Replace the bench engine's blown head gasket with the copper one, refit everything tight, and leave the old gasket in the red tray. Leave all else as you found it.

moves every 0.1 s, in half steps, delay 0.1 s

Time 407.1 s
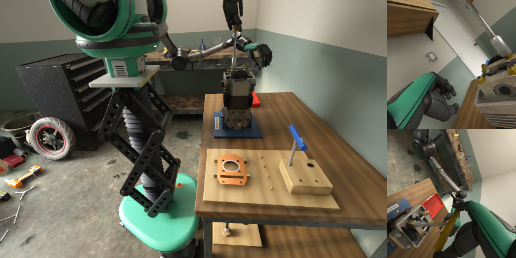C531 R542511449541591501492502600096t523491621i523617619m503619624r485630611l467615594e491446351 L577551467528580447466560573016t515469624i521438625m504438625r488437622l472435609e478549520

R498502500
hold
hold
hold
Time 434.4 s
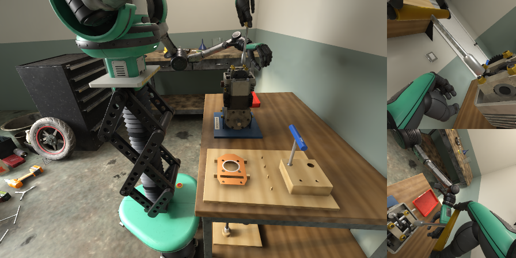C531 R556508461541591499496503600096t528489620i522616620m505617625r485630611l467615595e504462361 L577551467528580447466560573016t515469624i521438625m504438625r488437622l472435609e478549520

R498498502499498494500
R497498506499496488500
R498502504
R498506502
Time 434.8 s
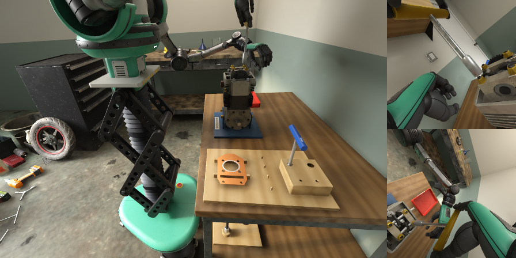C531 R556508462546589499495504600096t528489620i522616620m505617625r485630611l466615594e504461361 L577551467527580447466560573016t515469624i521438625m504438625r488437622l472435609e478549520

R500506500
R500504500
hold
R498502500
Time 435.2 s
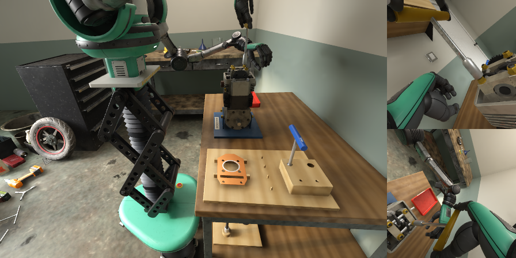C531 R556510462546589499495504600096t528489620i522616620m505617625r485630611l466615594e504462361 L577551467527580447466560573016t515469624i521438625m504438625r488437622l472435609e478549520

hold
hold
hold
R498498498502500498500
